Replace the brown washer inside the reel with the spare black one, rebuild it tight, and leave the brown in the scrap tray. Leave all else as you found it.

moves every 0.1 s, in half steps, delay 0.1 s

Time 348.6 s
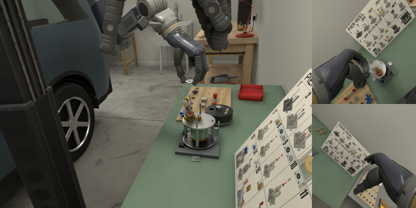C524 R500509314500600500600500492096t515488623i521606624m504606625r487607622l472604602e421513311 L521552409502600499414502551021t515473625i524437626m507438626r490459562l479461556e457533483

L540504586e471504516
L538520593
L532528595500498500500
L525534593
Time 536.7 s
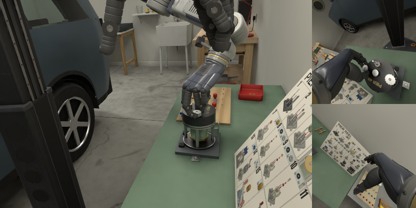C524 R500509312500600500600500492096t515488623i521606624m504606625r487607622l472604602e421513310 L522572394500600500586500551017t515470624i524438625m506438625r490457556l478458551e505499464

Lt499490497i499505499m500507497
Lt500496499i500502500m500503499
L500498500500494500500t500501500i500499500m500499500
L499498501500460500500t500502500i500498500m500498500
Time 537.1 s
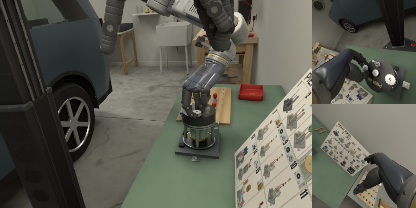C524 R500509312500600500600500492096t515488623i521606624m504606625r487607622l472604602e421513310 L522572394500600500586500552018t515470624i524438625m506437625r490457556l478458551e505499464

L499500501500420500500t500503500i500497500m500497500
L498500504500400500500t500503500i500497500m500497500e468534602
L498498504500396500500t500502500
L494498503500402500500e454534571
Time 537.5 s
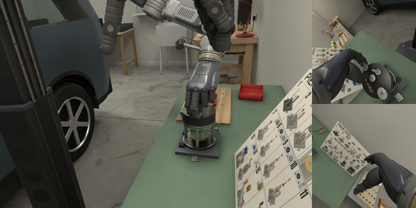C524 R500509312500600500600500492096t515488623i521606624m504606625r487607622l472604602e421513310 L523573394500600501542499591024t515473624i524434625m506434625r490457556l478458551e500505479

L494498500500410500500e445542547
L497498500500414500500m500499500
L497498500500416500500i500499500r500500503l500501501
L497500500500416500500t500501500r500501504l501502505
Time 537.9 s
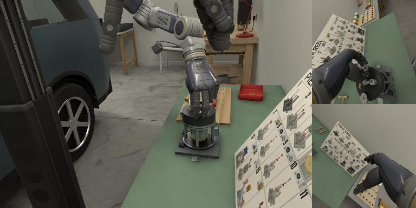C524 R500509312500600500600500492096t515488623i521606624m504606625r487607622l472604602e421513310 L522572394500600501476499597026t515474624i524434625m506433625r490457556l478458551e490513491

L499500501499412499500i500499500r500502507l500501504
L500500503500406497500l500501503
L500500503501400499500i499499500r500500503l501502503
L498502504503396500500r500500502l501501503e475528428
